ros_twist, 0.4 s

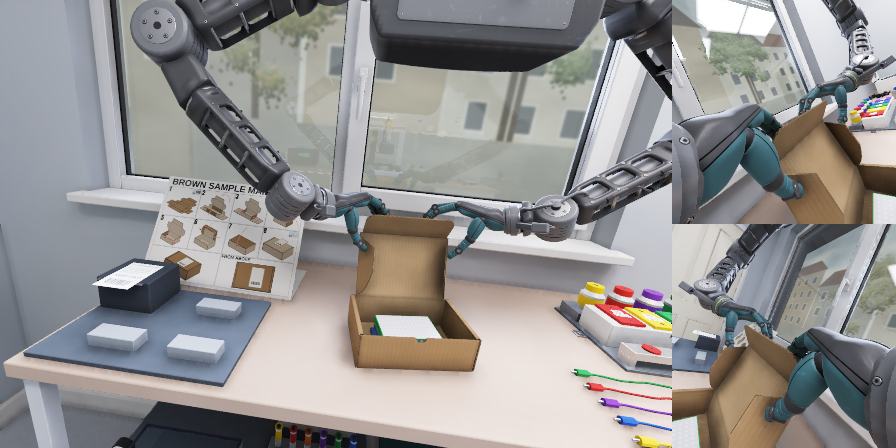R 63 -41 1039, 11 64 -76, 46 64 61, 77, tips 14 0 124, 21 92 125, 4 92 126, -12 93 122. L 44 107 1041, 32 -57 -76, -64 46 -61, 78, tips 14 1 124, 21 -92 125, 4 -92 126, -12 -93 122. Base. Camera -611 145 1230, 96 7 -27, 10 -99 9

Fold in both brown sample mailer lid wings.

right_twist: {linear: {x: -0.033, y: 0.002, z: 0.002}, angular: {x: 0.03, y: -0.17, z: 0.37}}
right_gripper: {position: 0.073}
right_thumb: {thumb_x: 0.004, thumb_y: 0.004, thumb_z: -0.001}
right_index: {index_x: 0.000, index_y: 0.000, index_z: 0.000}
right_middle: {middle_x: 0.000, middle_y: 0.000, middle_z: 0.000}
right_ring: {ring_x: 0.000, ring_y: 0.000, ring_z: 0.000}
left_twist: {linear: {x: -0.029, y: -0.014, z: 0.001}, angular: {x: 0.02, y: -0.17, z: -0.39}}
left_gripper: {position: 0.072}
left_thumb: {thumb_x: 0.003, thumb_y: -0.006, thumb_z: 0.001}
left_index: {index_x: 0.000, index_y: 0.000, index_z: 0.000}
left_middle: {middle_x: 0.000, middle_y: 0.000, middle_z: 0.000}
left_ring: {ring_x: 0.000, ring_y: 0.000, ring_z: 0.000}
cmd_vel: {linear: {x: 0.000, y: 0.000}, angular: {z: 0.000}}
